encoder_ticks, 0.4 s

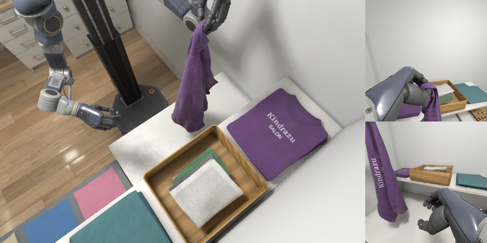R joints 74 20 -51 111 69 -81 -1, 453 -194 445, 9 68 -73, 97 12 23, 36, tips 15 21 124, 21 72 125, 4 72 125, -12 72 122, -27 75 109. L joints 17 79 -5 93 43 -100 41, 563 147 802, 36 -64 -68, -92 -13 -37, 0, tips 18 -46 121, 21 -60 126, 4 -55 125, -12 -51 122, -28 -53 109. Torso joints 810. Base. Camera 920 -181 1286, -30 22 -93, 59 81 0
2894,2274,1469,3311,2833,1128,2042,36,15,21,124,21,72,125,4,72,125,-12,72,122,-27,75,109,2241,2951,1988,3112,2540,909,2511,0,18,-46,121,21,-60,126,4,-55,125,-12,-51,122,-28,-53,109,810,0,0,2048

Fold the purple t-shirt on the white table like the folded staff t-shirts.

2922,2187,1461,3323,2788,1127,2035,36,15,21,124,21,73,126,4,73,125,-12,73,122,-27,75,109,2216,2946,1942,3161,2418,886,2653,0,21,-76,103,20,-34,115,5,-45,120,-12,-51,122,-28,-53,109,810,0,0,2048
